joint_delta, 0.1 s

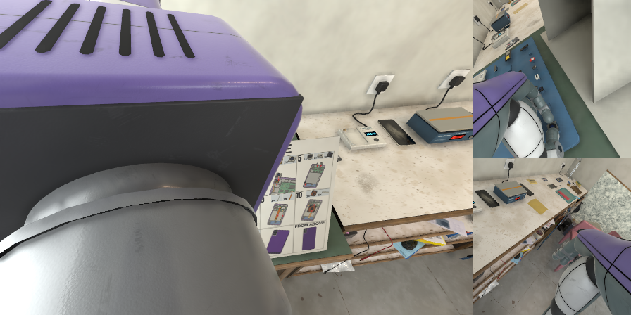R joints 123 25 -68 125 -97 111 -84, 355 -11 1265, 0 0 -100, 100 0 0, 96, tips 15 -12 123, 21 106 124, 4 106 125, -13 107 122. L joints 5 107 -98 115 82 53 -11, 46 441 872, -2 -5 -100, -98 21 1, 2, tips 17 -33 106, 18 -58 108, 6 -43 71, -10 -40 63. Torso joints 506. Base. Head 70 50. Camera 67 73 1397, 22 61 -76, 94 -34 0

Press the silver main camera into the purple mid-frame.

L498514499511495503504498t500498499i500501499m500500501r500500501 B500500500
